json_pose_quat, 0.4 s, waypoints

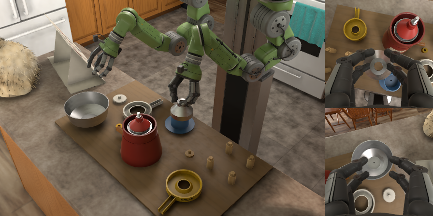R 584 -285 250, 62 -18 -76, -27 -96 1, 45, tips 18 -30 147, 18 31 147, -18 31 146, -18 -30 147. L 482 115 246, 50 9 -86, 18 -98 0, 18, tips 18 18 145, 18 -16 145, -18 -26 147, -18 24 147. Base. Camera 1249 840 1057, -53 -57 -63, -72 69 -1
{"right": {"position": [0.584, -0.285, 0.250], "rotation": [0.050, 0.930, -0.128, 0.340], "gripper": 0.045, "thumb": [0.018, -0.030, 0.147], "index": [0.018, 0.031, 0.147], "middle": [-0.018, 0.031, 0.146], "ring": [-0.018, -0.030, 0.147]}, "left": {"position": [0.482, 0.115, 0.246], "rotation": [0.024, -0.961, -0.085, -0.264], "gripper": 0.018, "thumb": [0.018, 0.018, 0.145], "index": [0.018, -0.016, 0.145], "middle": [-0.018, -0.026, 0.147], "ring": [-0.018, 0.024, 0.147]}, "base": [0.000, 0.000, 0.000]}

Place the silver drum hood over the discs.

{"right": {"position": [0.585, -0.285, 0.250], "middle": [-0.018, 0.030, 0.147], "ring": [-0.018, -0.031, 0.147]}, "left": {"position": [0.585, 0.058, 0.316], "rotation": [-0.003, -0.964, 0.004, -0.266], "index": [0.018, -0.016, 0.144], "middle": [-0.018, -0.017, 0.145], "ring": [-0.018, 0.016, 0.145]}}
